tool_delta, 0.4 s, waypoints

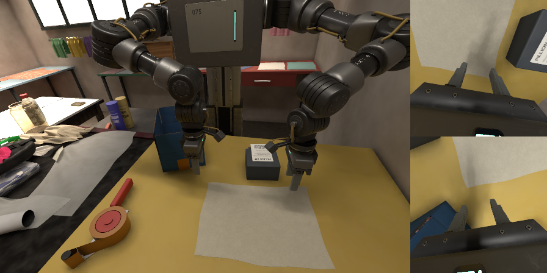R -59 438 499, 1 100 0, -16 0 -99, 52. L 234 460 428, -3 100 0, 17 1 98, 52. Base. Camera 1366, -4 54 84, 100 8 0

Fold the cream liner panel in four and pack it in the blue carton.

R536501526500500500500 L450516505500498501500 B500500500
